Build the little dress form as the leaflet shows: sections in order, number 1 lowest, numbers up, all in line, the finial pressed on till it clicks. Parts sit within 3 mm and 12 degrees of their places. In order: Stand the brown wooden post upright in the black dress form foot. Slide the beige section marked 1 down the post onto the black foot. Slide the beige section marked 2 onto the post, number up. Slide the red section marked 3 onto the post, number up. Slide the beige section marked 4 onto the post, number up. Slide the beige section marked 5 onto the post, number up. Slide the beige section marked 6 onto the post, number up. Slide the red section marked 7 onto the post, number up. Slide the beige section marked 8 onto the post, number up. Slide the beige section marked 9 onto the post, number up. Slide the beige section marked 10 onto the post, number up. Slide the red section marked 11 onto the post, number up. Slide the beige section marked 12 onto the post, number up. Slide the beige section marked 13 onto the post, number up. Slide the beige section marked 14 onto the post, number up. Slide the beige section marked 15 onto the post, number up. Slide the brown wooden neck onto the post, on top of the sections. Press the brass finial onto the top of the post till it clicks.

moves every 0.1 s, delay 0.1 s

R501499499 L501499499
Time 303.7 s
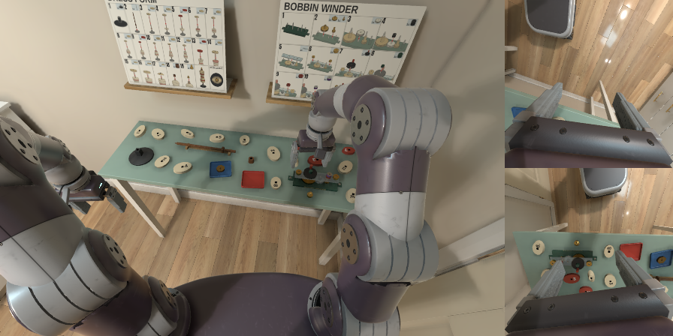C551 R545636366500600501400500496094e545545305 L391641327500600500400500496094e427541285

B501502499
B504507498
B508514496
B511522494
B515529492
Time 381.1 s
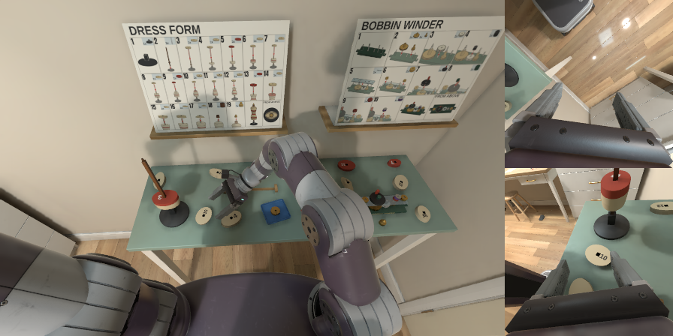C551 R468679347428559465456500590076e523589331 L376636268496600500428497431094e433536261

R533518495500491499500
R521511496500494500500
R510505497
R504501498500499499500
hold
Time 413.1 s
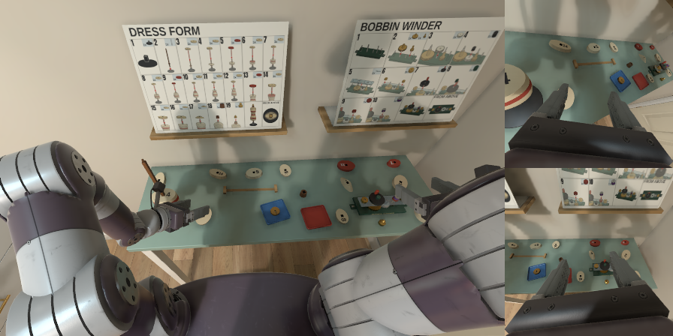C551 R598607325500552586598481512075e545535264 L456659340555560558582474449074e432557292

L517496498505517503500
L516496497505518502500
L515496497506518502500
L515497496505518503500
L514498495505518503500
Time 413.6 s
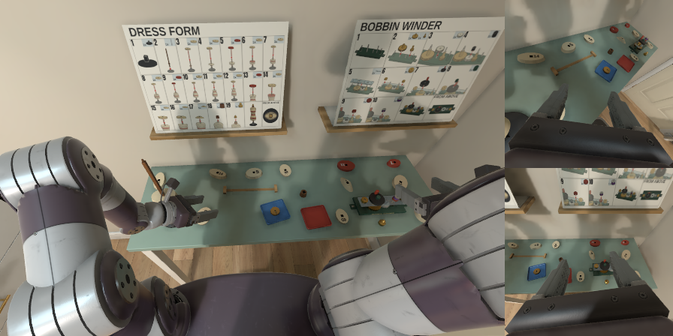C551 R598607325500552586598481512075e545535263 L465657338569558543561485422074e433557295

L513498494505517503500
L512499494505517503500
L511499493505518503500
L510499493504517502500
L508500493503515502500
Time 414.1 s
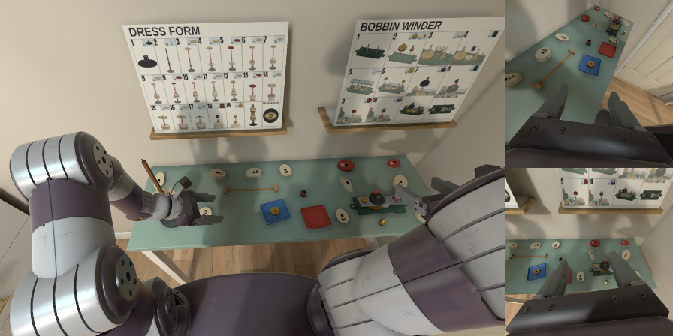C551 R598607325500552586598481512075e545535263 L472657335577559524533496406074e435558298

L506500494503513502500
L504500496503509501500
L503500497502505501500
hold
hold
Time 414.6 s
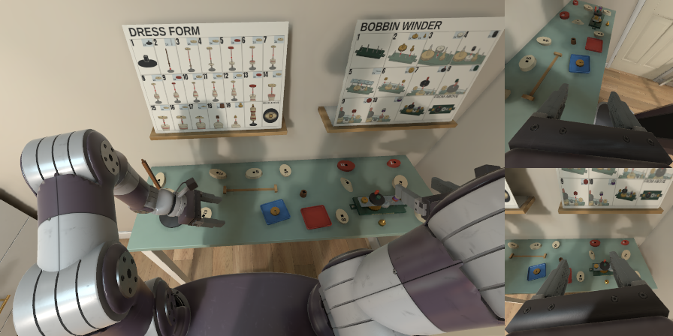C551 R598607325500552586598481512075e545535263 L474657333578561515518500402074e436558300

hold
B500496500
B500484500
B500469500
B500456500
B500450500
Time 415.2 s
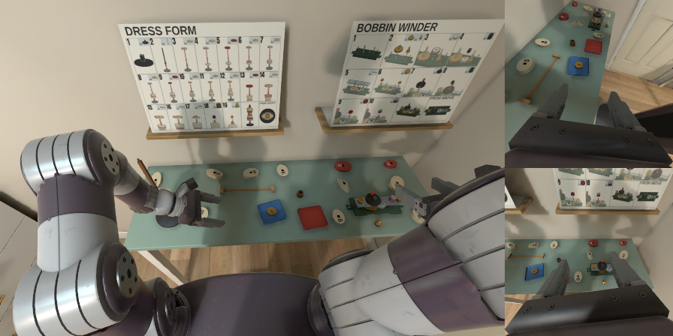C551 R599607325500552586597481512075e552535264 L475657333579560515518500402074e442558300

B500451500
B499458500
B499470500
B500487500
hold
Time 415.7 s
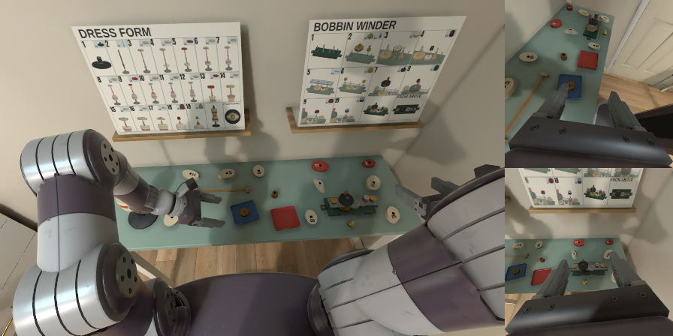C551 R597608325499552586598482512075e543535263 L473657333578561515519500402074e434558300

hold
hold
R504501499
hold
hold
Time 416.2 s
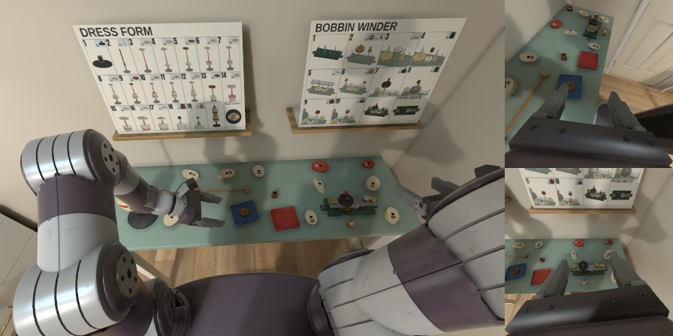C551 R598608325500552586598481512075e545535263 L474657333578561515518500402074e436558300

hold
hold
hold
L499502505
L497506513
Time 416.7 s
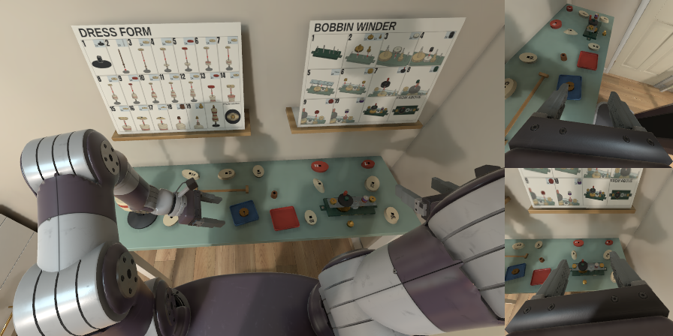C551 R598607325500552586598481512075e546535264 L474657333578560515518500402074e436559300

L497511526
L497515538
L497518545
L497520548
L497520550501499500500
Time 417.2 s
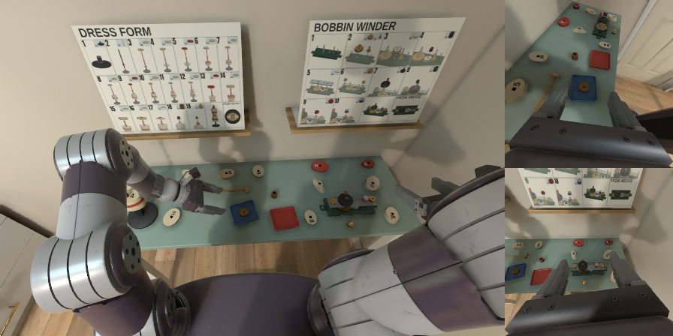C551 R598607325500552586598481512075e545535263 L472666351578561514518499402074e435571314

L497520550
L496520549
L497519550
L497519550
L497519549
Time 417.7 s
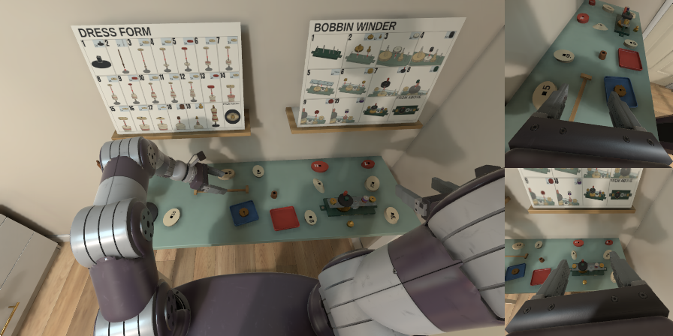C551 R598607325500552586598481512075e545535263 L471677379578561513517499402074e435592329

L497518547
L498516543502498499500
L499512531
L499507519
L499502509501499500500
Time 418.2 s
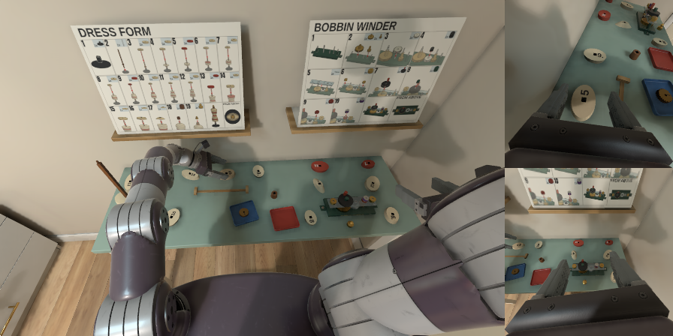C551 R598608324500552586598481512075e545535263 L470687400579560514518499402074e435615335

hold
hold
hold
hold
hold
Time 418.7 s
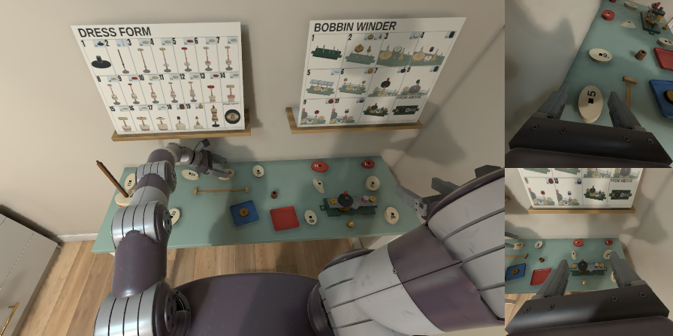C551 R598608325500552586598481512075e545535263 L469687402579560515519500402074e435616336

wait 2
L500501497
L500503495
L501505494
L503507495
L504509496
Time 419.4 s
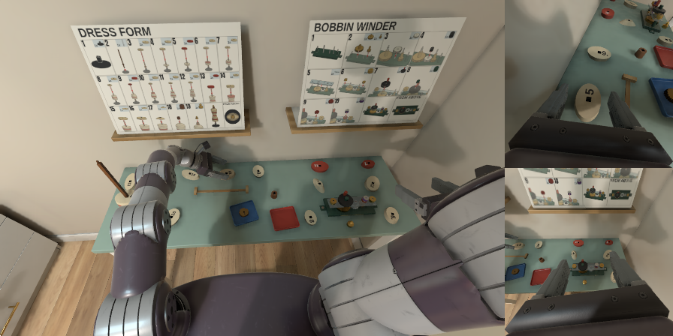C551 R598607325500552586598481512075e545535263 L470690400579560515519500402074e435616335

L504509498
L503506499
L502504499
hold
hold
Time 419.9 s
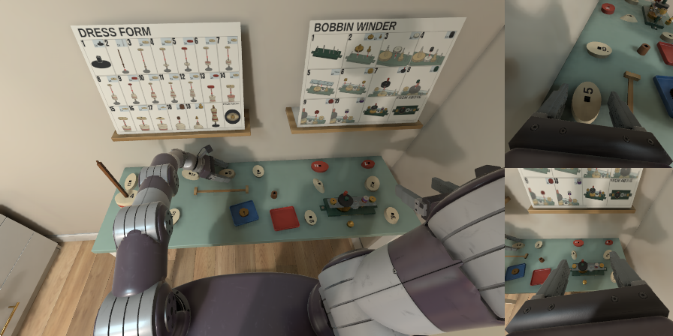C551 R598608325500552586598481512075e545535263 L472693400579560515519500402074e436619335

L500499499
hold
L500499499500501500475
hold
hold
hold
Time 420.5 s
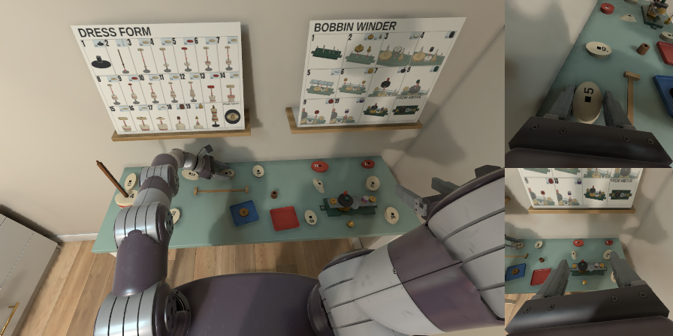C551 R598608325500552586598481512075e545535263 L472693400579560514518500402053e436619335

hold
L500499499500499500495
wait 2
L500496499
L500492498
L498486493
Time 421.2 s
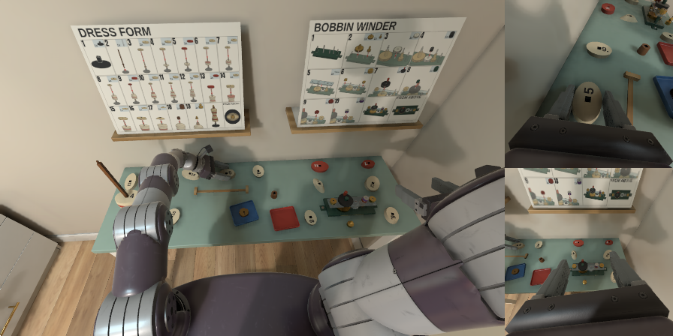C551 R598608325500552586598481512075e545535263 L472692400579560515519500402053e436617335

L497482485500501500500
L494478475
L491476466
L488475458499502501500
L487476453
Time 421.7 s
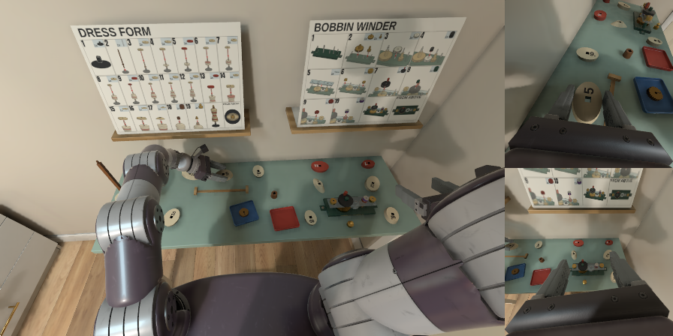C551 R598608325500552586598481512075e545535263 L469682387578560516519501402053e433595330

L486475452499502500500
L485473453
L483472455499503500500
L482471456
L482469457
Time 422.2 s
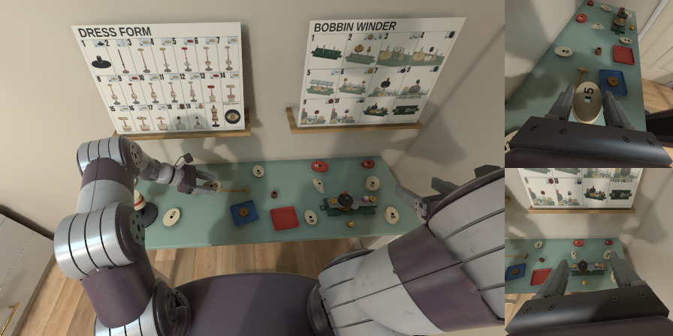C551 R598608325500552586598481512075e546535263 L460667363578561514517501401053e428574315

L481468459499502499500
L480466461499503499500
L480466461499503500500
L479465462
L478465464499502500500
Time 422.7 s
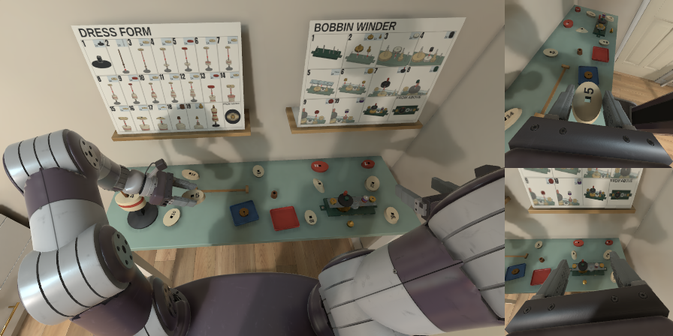C551 R598607325500552586598481512075e546535263 L449649341579560513515501401053e425557297

L478464465
L478463466499503500500
L477462468
L476461472499503499500
L474459477
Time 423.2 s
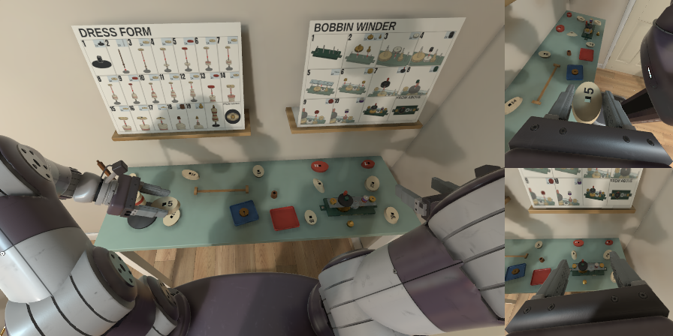C551 R598607325500552586598481512075e546535264 L437629323579561511513501401053e427546281

L473459483499502500500
L475462491499502500500
L479467497
L485476500500502499500
L491485502
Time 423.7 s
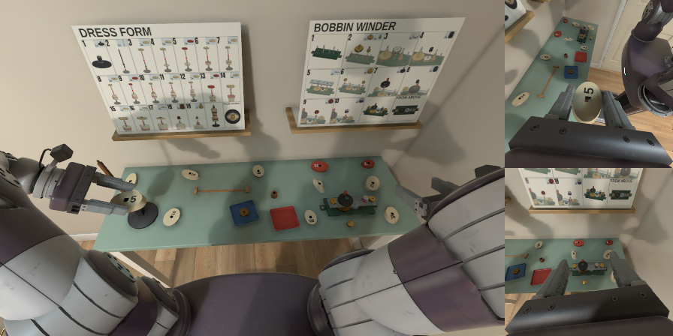C551 R598607325499552586598481512075e546535264 L424609317579561508510500401053e426542277

L495492502
hold
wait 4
L501500500
hold
hold
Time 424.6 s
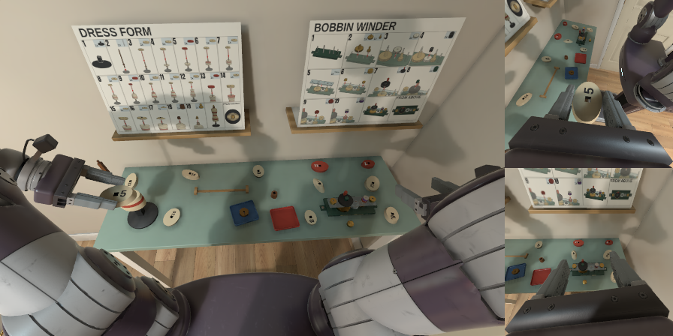C551 R598607325500552586598481512075e546535264 L422607318580560507509500400053e426543277

hold
B502504500
B507514500
B513527500
B519539500
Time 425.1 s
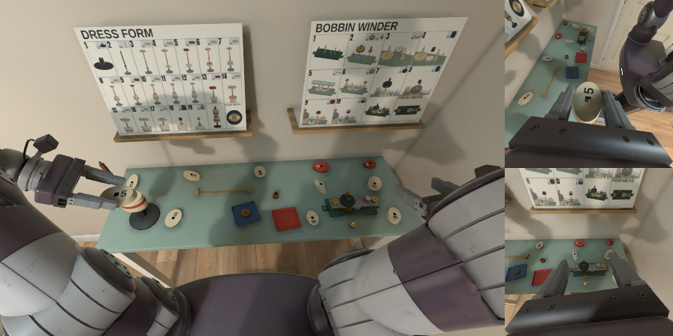C551 R597608325499551586598482512075e543535265 L421606318579561508509501400053e423543278

B523546500
B523546500
B520541500
B515531500
B508517500
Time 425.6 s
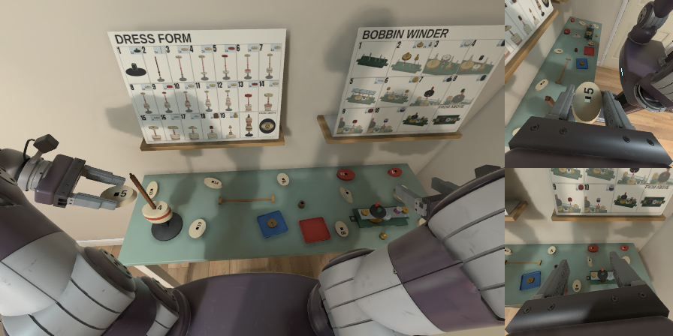C551 R598607325500552585597481512075e549535262 L422607318580560507509500400053e429543275

hold
hold
hold
hold
hold
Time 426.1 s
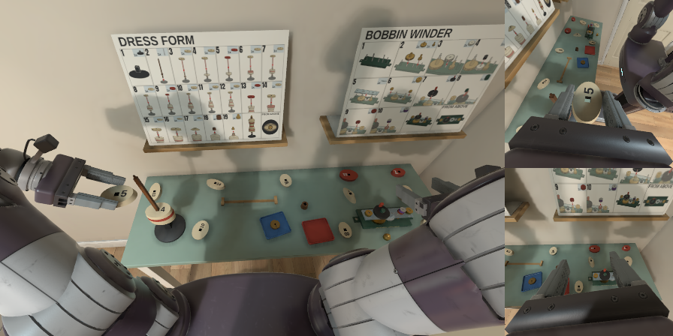C551 R597608325499552586598482512075e545535264 L422606318579560508509500400053e425543277

hold
hold
hold
hold
hold
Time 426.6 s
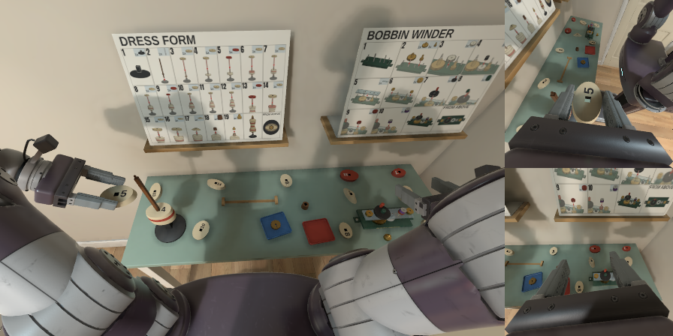C551 R598607325500552586598481512075e545535264 L422607318579560508509500400053e425543277

L500500509
L501500519
L502501530500499500500
L502502538
L502503533
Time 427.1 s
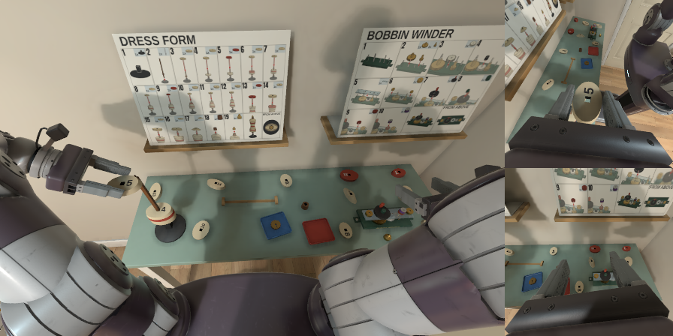C551 R598607325500552586598481512075e546535264 L422607330579560507509499400053e423545284

L502504523
L501504512501498501500
L501503503
hold
L500500499500500500500
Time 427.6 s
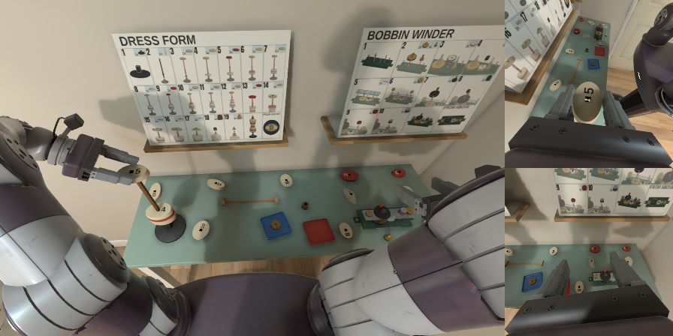C551 R598607325500552586598481512075e546535264 L423609337579561509511500401053e422547287

hold
hold
hold
L500500499
L500502498
L500504498
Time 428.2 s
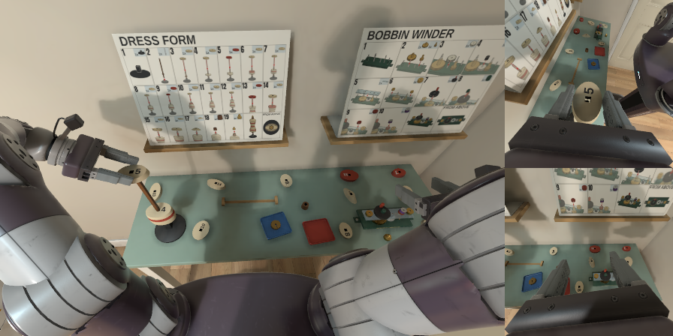C551 R598607325500552586598481512075e546535263 L423610337579561509511500401053e421547287

L501505499
L501504500
L501503500
L501503500
L501503499
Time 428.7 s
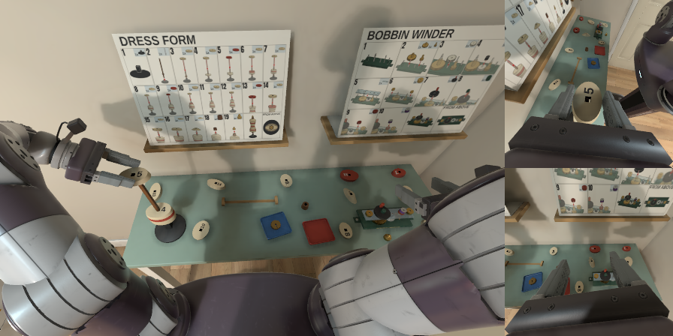C551 R598607325500552586598481512075e546535263 L423613336579561508510500401053e421548288

L500502499
L500502500
L500502500
L500502499
L500501499
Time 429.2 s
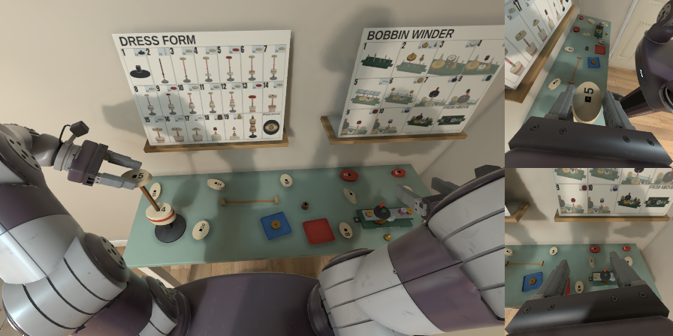C551 R598607325500552586598481512075e546535263 L423614336579561509511500401053e421548288

hold
hold
L501507500
L501517500
L500529500
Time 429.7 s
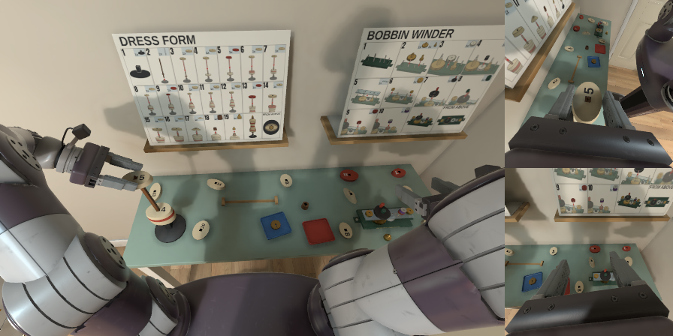C551 R598607325500552586598481512075e546535264 L423618336579561508510500401053e420550289

L499539499
L500545499
L500547500
L500546500
L500545499500500501500
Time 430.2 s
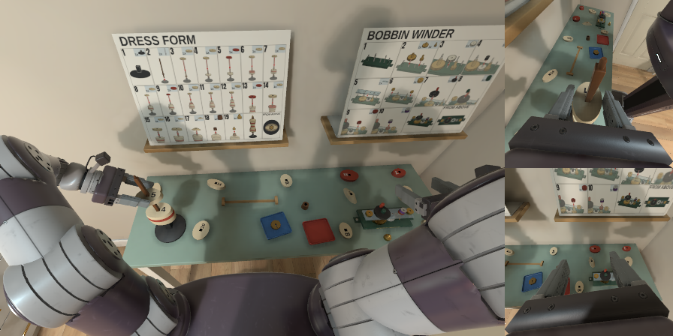C551 R598607325500552586598481512075e546535263 L423643336580560508510500401053e412561296

L500539499
L500531499
L500519499
L500508500
hold
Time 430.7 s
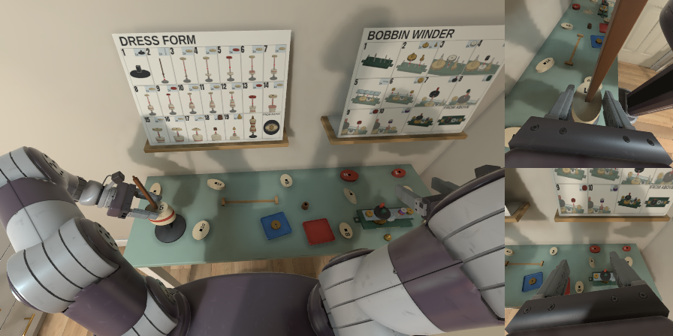C551 R598607325500552586598481512075e546535263 L423657337579560509510501401053e408569300

L501502499
hold
hold
L500500500500500500500
hold
hold
hold
L500499500
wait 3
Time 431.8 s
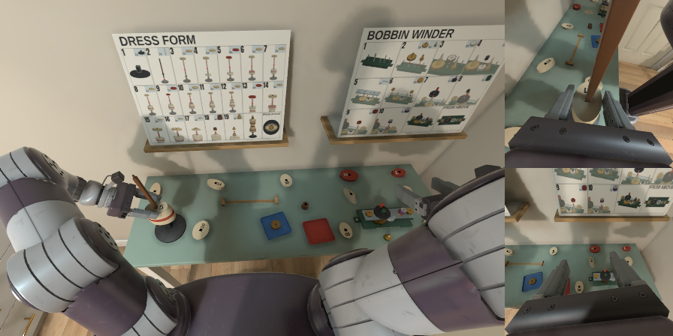C551 R598607325500552586598481512075e546535263 L423657337579560509510501401053e408569300

L500500499500500500519
hold
hold
hold
hold
hold
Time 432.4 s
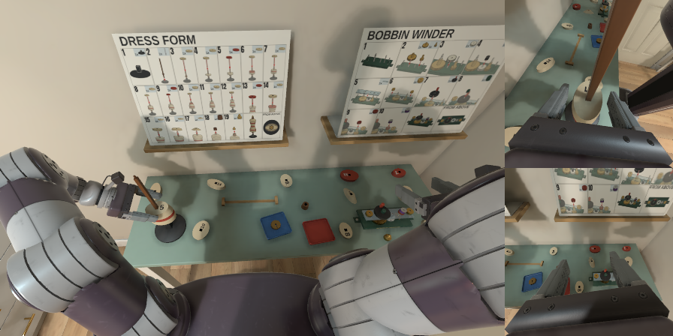C551 R598607325500552586598481512075e546535263 L423657337579560509510501401072e408569300

hold
R504504500500501500494 L497499499
R508509501 L493498498499500501500
R515516502499502501500 L486495497
R522524503499503502500 L480492496
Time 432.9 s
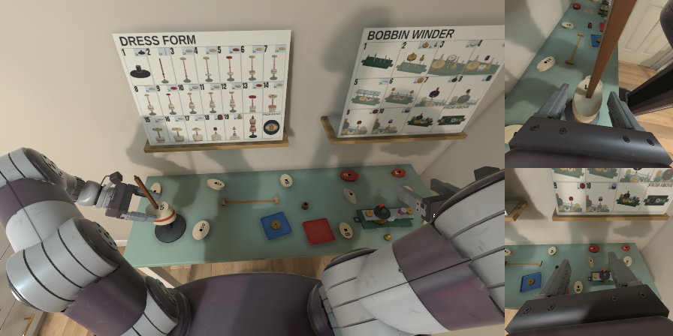C551 R600610325500552585598482511069e551536265 L420657336579561508510500401072e407569300

R529531504499505503500 L475491493500497500500
R534537504499506503500 L473491488500494500500
R536539504499506502500 L473491481500489500500
R536540504498506502500 L472492474500485500500
R536541504498506502500 L471494470500483500500
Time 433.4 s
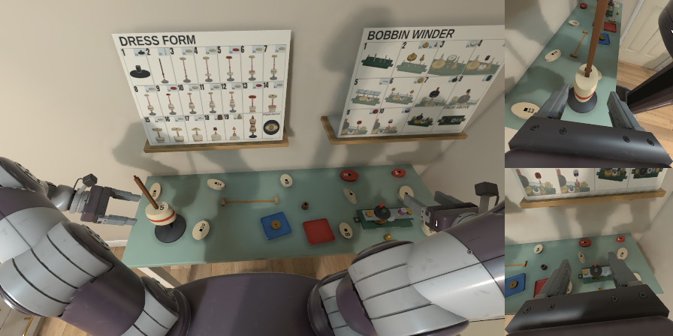C551 R617629328505554584599487503069e576545270 L406652329577561518523500403072e400567290

R537541504499507502500 L471497469500482500500
R537540505499507503500 L471501468500482500500
R536540505498507503500 L471504468500482500500
R536540505498507502500 L471508470500483500500
R537540506499507502500 L474512473500484500500
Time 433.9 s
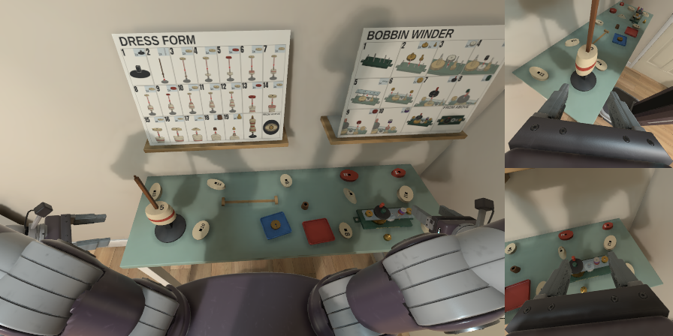C551 R637652331510557582600493493069e598563276 L389652312567560544555501416072e394567273

R537540506499507502500 L481512480500488501500
R536540505499507502500 L488509488500493501500
R536540505498507502500 L494505495
R535539505498507502500 L498502499499499500500
R530533505499506501500 L500500500
